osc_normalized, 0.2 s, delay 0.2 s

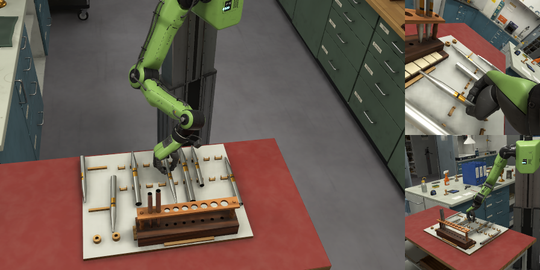R 342 -405 976, 4 10 -99, -36 -93 -10, 10, tips 15 33 124, 24 59 125, 5 58 125, -10 36 63. Base. Camera 1244 -1009 2167, -56 47 -68, 59 80 6

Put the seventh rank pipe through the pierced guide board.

[0.026, -0.017, 0.041, -0.020, -0.015, 0.213, 1.00, 0.000, 0.000, 0.000, 0.000, 0.000, 0.000, 0.000, 0.000, 0.000, 0.000, 0.000, 0.000, 0.000, 0.000, 0.000]
